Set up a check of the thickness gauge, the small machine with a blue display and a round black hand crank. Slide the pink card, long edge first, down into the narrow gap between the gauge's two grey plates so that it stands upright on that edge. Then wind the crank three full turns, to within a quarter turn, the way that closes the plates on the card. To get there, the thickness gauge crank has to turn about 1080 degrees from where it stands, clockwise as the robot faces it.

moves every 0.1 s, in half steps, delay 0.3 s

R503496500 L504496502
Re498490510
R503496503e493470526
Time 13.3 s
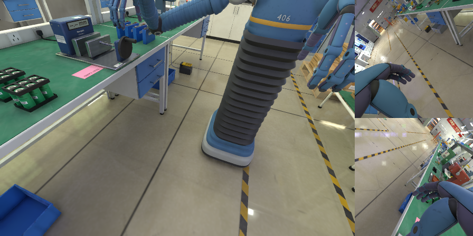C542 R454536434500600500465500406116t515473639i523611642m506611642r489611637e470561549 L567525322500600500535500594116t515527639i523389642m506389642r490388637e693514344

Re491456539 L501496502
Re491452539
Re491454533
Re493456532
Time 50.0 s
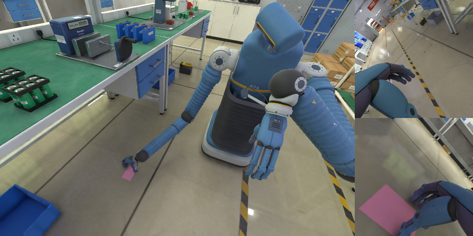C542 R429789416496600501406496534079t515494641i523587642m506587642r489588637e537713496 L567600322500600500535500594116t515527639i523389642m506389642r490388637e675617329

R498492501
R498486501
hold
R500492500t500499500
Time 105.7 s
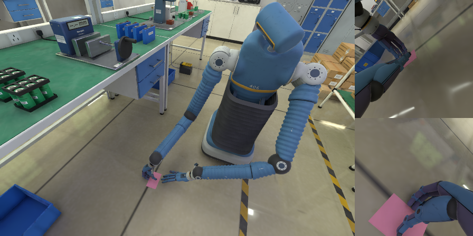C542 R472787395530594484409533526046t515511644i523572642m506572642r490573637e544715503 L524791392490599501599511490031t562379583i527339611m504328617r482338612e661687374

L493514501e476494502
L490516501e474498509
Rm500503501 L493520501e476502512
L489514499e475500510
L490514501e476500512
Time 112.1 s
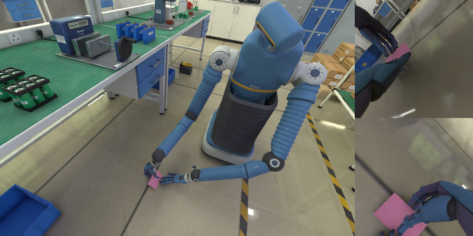C542 R477777394530594484409533525046t515511644i523572642m506572641r490573637e546715503 L520800392487599501599513491031t562380583i527339611m504328618r482338612e654687378

Lm501504504
Lm500508508
Lm500504503
R507500499 Lm500503502
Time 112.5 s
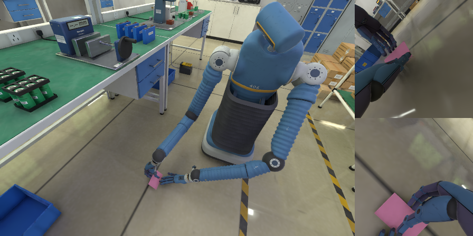C542 R478776394530594484409533525046t515511644i523572642m506572642r490573637e546715503 L520800392487599501599514491031t562380583i527339611m504328619r482338612e654687378

R510496499 Lm501503502
R513494497500500500500 Lm501504504
R515492496 Lm501505505
R517490496500500503500 Lm501505506
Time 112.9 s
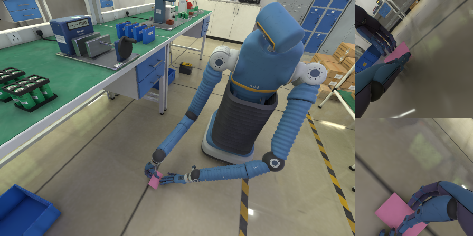C542 R478776394530594484409533526046t515511644i523572642m506572642r490573637e546715503 L520800392487599501599513491031t562380583i527339611m504328617r482338612e654687378

R520490496501500504500m500494500e504502502
R522490495502500506500e497500505
R520492493501500504500e489498506
R520494493500502503500m499495500e494498502 Lm500504505
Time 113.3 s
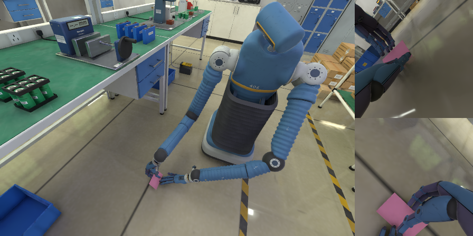C542 R480774393527595485408530525046t515511644i523572642m506571642r490573637e547716504 L520800392486599501599514491031t562380583i527339611m504328617r482338612e654687378

R519496495501500502500
R513500497501500502500
R507500499m500501501
Rm501504500
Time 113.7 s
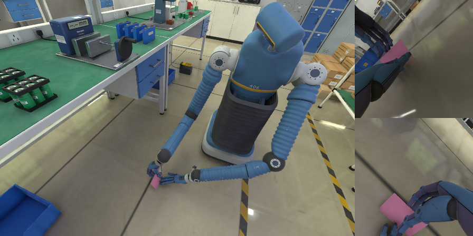C542 R482771392523596486407526526045t515511644i523572642m506570642r490573637e546715506 L520800392486599501599515491031t562380583i527339611m504328618r482338612e655688378

Rm501505500
hold
R484506503497504497500
R467518507494508492500
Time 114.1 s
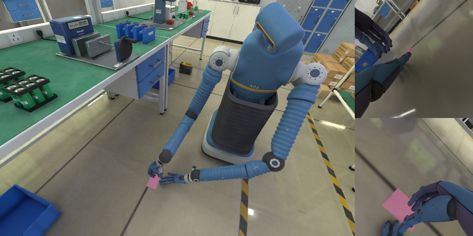C542 R484772392522597487407525526045t515511644i523572642m506570642r490573637e547715505 L520800392487599501599514491031t562380583i527339611m504328618r482338612e655688378

R452526508490510491500 Lm501503503
R446528511490512491500
R452528511491512492500
R464528509492508494500
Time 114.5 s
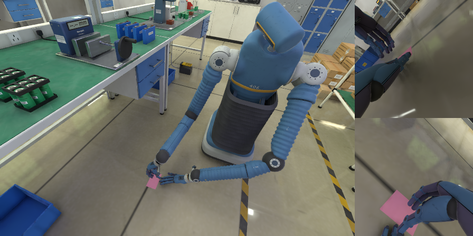C542 R479775392526595483409530529046t515511644i523572642m506572642r490573637e546715505 L520800392487599501599513491031t562380583i527339611m504328618r482338612e654687378

R478526505495504497500
R490520503
R498518501 Lm500503503
R500518500
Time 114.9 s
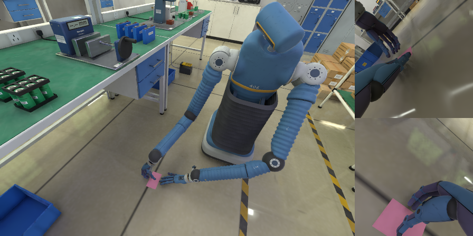C542 R471782394530592475413537533046t515511644i523572642m506572642r490573637e544715503 L520800392487599501599513491031t562380583i527339611m504328618r482338612e654687378

R500512500
R500502500 Lm501503505
hold
Lm501503504
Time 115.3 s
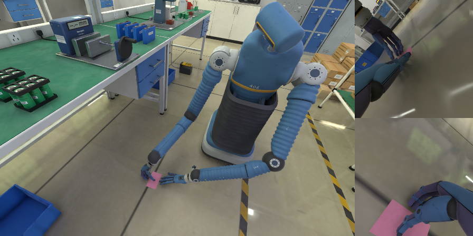C542 R470786394530592475413537533046t515511644i523572642m506571641r490573637e544715502 L520800392487599501599513491031t562380583i527339611m504328617r482338612e654687378

Rm500502501 Lm500502503
R504498499 Lm500504504
R509498498m500503502e500500500 Lm500502502
R513500497 Lm501501501
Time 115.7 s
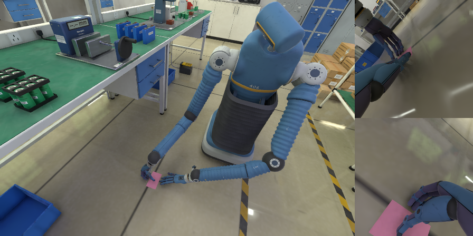C542 R470786394529592475413537533045t515511644i523572642m506570641r490573637e544715502 L520800392487599501599513491031t562380583i527339611m504328618r482338612e654687378

R513500497 Lm501502502
R515502496 Lm501502502
R515502496m499500501
R516502497m499499501 Lm501504504
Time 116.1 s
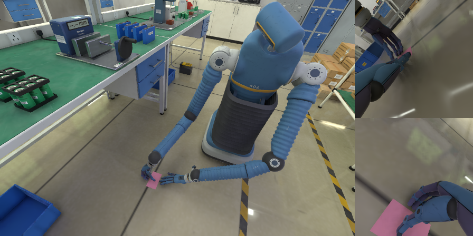C542 R471786394529592475413536533047t515511644i523572642m506574642r490573637e544715502 L520800392487599501599513491032t562380583i527339611m504327617r482338612e654687378

R516502497 Lm501505504
R513502497499502498500 Lm501505505
Rm500498501
Lm501503504
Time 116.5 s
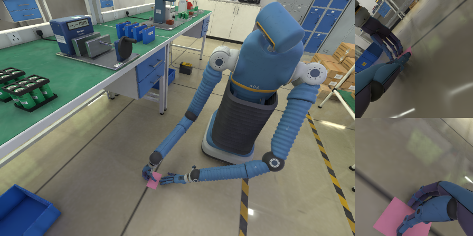C542 R473786393529593475413536533047t515511644i523572642m506574642r490573637e545715502 L520800392487599501599513491032t562380583i527339611m504327616r482338612e654687378

Lm501505506
hold
R506502501m500497501
R506500501m500497500
R506498501m500496500
R506496501
R504492502497498497500 Lm501505506
R504490502
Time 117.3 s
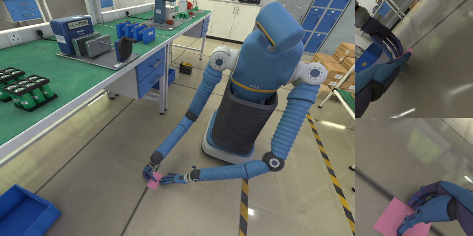C542 R473786393528593475413536533047t515511644i523572642m506573643r490573637e546715502 L520800392487599501599513491031t562380583i527339611m504328617r482338612e654687378

R503486500497498497500m499494498
R503484500496498495500
R504482502496496495500
R504482502495496494500m500493498 Lm500505505
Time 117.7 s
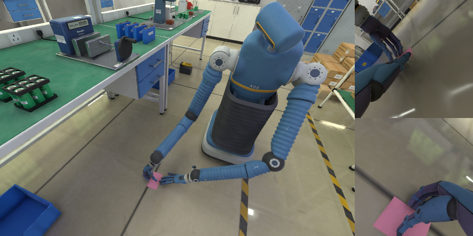C542 R474785393530592474413537532047t515511644i523572642m506574644r490573637e546715503 L520800392487599501599513491031t562380583i527339611m504328618r482338612e654687378

R506482501495496494500m500493498
R507484499496496495500m500493498
R508484501496496495500
R510484499498496494500m500494498 Lm501504505
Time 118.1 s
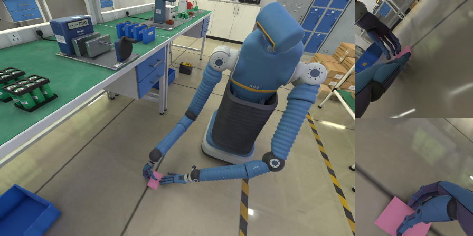C542 R474782393533590472413541529047t515511644i523572642m506573643r490573637e546715504 L520800392487599501599513491031t562380583i527339611m504328618r482338612e654687378

R507484499498496494500
R507486499498496494500
R507490499m500497500
hold
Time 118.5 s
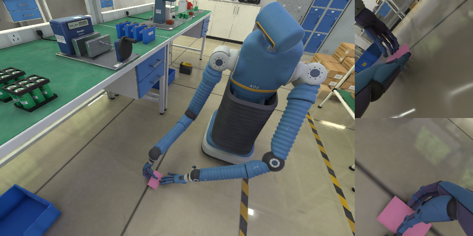C542 R475778393536589472414543525045t515511644i523572642m506571641r490573637e545715506 L520800392487599501599513491031t562380583i527339611m504328618r482338612e654687378

Rm500498501
Rm499499502
hold
R504500499502502499500m499499501
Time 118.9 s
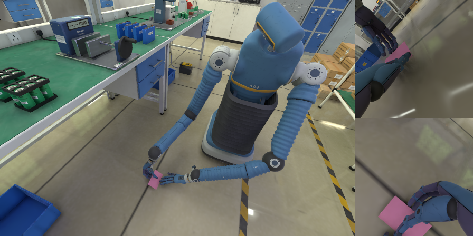C542 R475777393538588472414545523045t515511644i523572642m506570640r490573637e545715506 L520800392487599501599513491031t562380583i527339611m504328618r482338612e654687378

R504502499505502496500
R503502497506504492500e487498482
R502500496509508490500 Lm500504504
R502500496511510488500m500496500
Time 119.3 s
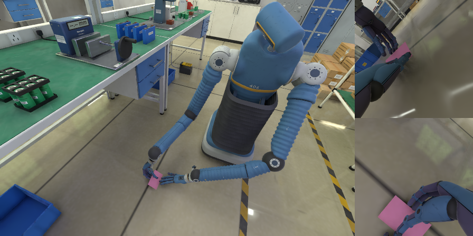C542 R475777393538588472414545524046t515511644i523572642m506572642r490573637e545715506 L520800392487599501599513491031t562380583i527339611m504328618r482338612e654687378

R503498495511508488500
R503498495509502490500
R505500496509494490500
R506500498508490491500m500495500 Lm501504504
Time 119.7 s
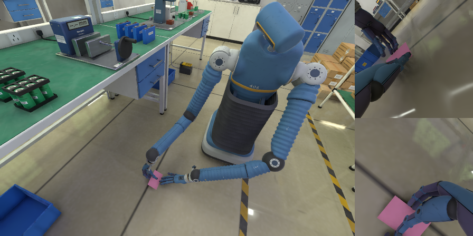C542 R475777392542587476419548532047t515511644i523572642m506573642r490573637e542714501 L520800392487599501599513491031t562380583i527339611m504328617r482338612e654687378

R506498498506488492500m500495499
R506498498505488493500m500494499
R507498496505488493500 Lm501504505
R507500499505492496500i500500501
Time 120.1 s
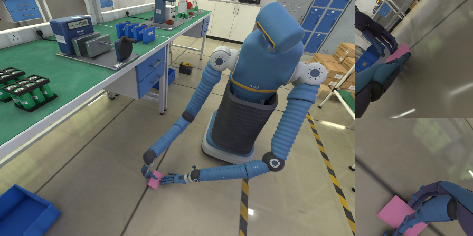C542 R475777392548586483420551532047t515511644i523572642m506573642r490573637e539713497 L520800392487599501599513491031t562380583i527339611m504328617r482338612e654687378

R507500499
hold
Rm499497501
Ri500499500
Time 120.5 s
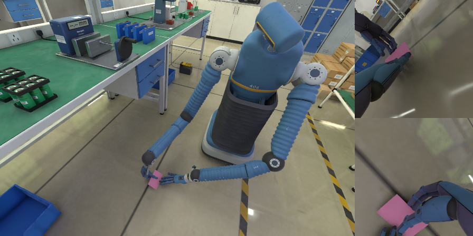C542 R475777392551585490419552528046t515511644i523572642m506571641r490573637e535712495 L520800392487599501599513491031t562380583i527339611m504328618r482338612e654687378

R508498501499500498500m499498501
R510498499
R512496498
R514492498499500496500m500498501
R514492498499502496500i500499499m500499501
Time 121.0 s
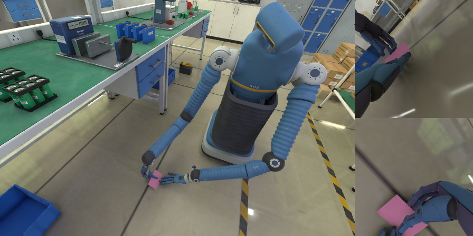C542 R475777392551585490419552528046t515511644i523572643m506571642r490573637e535712495 L520800392487599501599513491031t562380583i527339611m504328618r482338612e654687378

R514492498499502496500 L500498503
R516492497501502494500m500499501
R516492497i500499500
R514494498499502496500m500499501 L498498501
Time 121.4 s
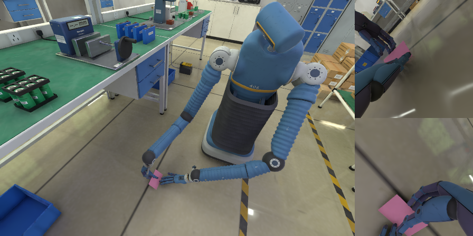C542 R476775392551585489419552528046t515511644i523572642m506571642r490573637e536713495 L520800392487599501599514491031t562380583i527339611m504328618r482338612e655687378

R513496500498502494500m500500501 Lm501503504
R512498498
Rm500501502 Lm501503503
Lm501502502
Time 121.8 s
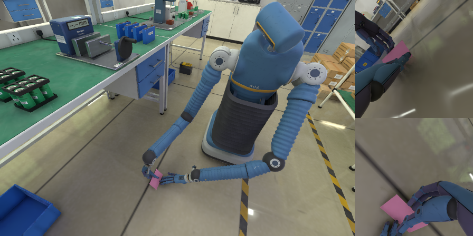C542 R478773391553584489421554528045t515511644i523572642m506571641r490573637e536713495 L520799392486599501599514491031t562380583i527339611m504328618r482338612e655687378

hold
Rm501502503
L500498503m500502502
R510502499499502498500m500502503
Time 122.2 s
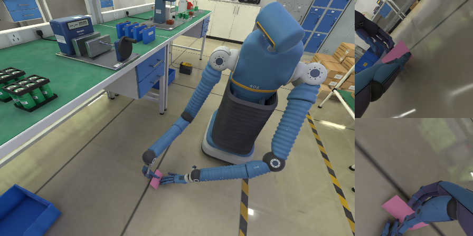C542 R478773391554583488421555529045t515511644i523572642m506570641r490573637e537713495 L520799392486599501599514491031t562380583i527339611m504329619r482338612e655687378

R512498498m500503503 L501496502
R516498497499502496500 L503496500m501502502
R516496497 L504498499
R516498497499502496500 L504498499m501502502
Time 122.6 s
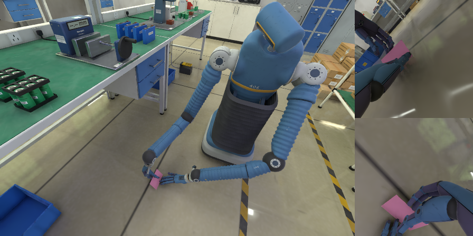C542 R478772391553584488421555529045t515511644i523572642m506571642r490573637e537713495 L521799392487599501599513491031t562380583i527339611m504328618r482338612e655687378

R509492498499502496500m500500499 L506496501
R506488498i500501500m500499498 L504496499
R506490498499502498500m500498498 L504496499
R506494501499502498500m500499499 L504498499
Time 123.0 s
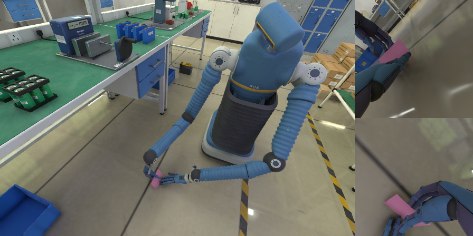C542 R481772390555582487423557530047t515511644i523571642m506574644r490573637e538713494 L521799392488599501599512491031t562380583i527339611m504328617r482338612e655687378

R504496502499500498500
hold
hold
R503500500499500506500 L507496499
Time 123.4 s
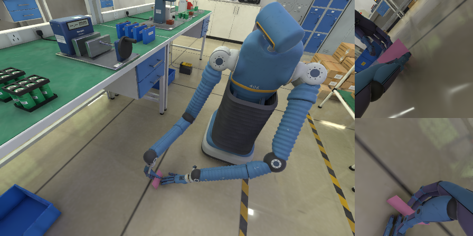C542 R482771390557581485424558530046t515511644i523572642m506572642r490573637e539714494 L522799391489599501599511490031t562380583i527339611m505328617r482338612e655687377

R507504499499498511500 L512494498
R510506502499498514500 L514494498
R511504504500498516500 L513492500m499502502
R512502508501498517500 L512492498
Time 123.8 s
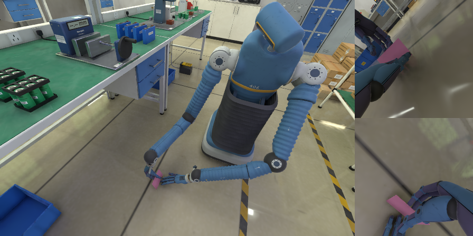C542 R483771390555582485423556530046t515511644i523572642m506572642r490573637e540714494 L523799391489599501599511490031t562380583i527339611m505328617r482338612e656687377

R515502511504498517500 L510492497
R513502513505500519500 L512494498m500499499
R513502513504500520500 L513492497m500498498
R512502514504500520500e506502523 L513492497
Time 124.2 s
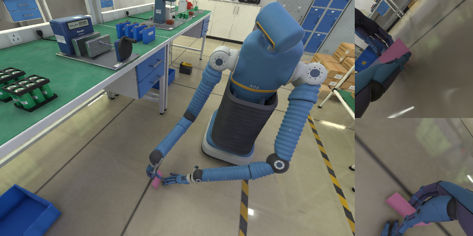C542 R484773391545588487416547528046t515511644i523572642m506572642r490573637e542714498 L525798390489599501599511491030t562380583i527339611m504330619r482338612e659687376

R513500513505500519500e504500520 L510492497
R513500513505500519500 L512494498
R513500513505500519500 L512494498
R510500512504500517500 L510496499
